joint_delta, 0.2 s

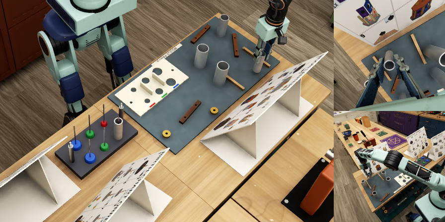R joints -48 59 -30 54 27 73 30, 570 375 107, 0 0 -100, -12 -99 0, 27. Torso joints 405. Base. Camera 1296 -801 1539, -41 42 -81, 62 78 9

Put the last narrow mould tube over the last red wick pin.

R503490499483494527506496 B500500500
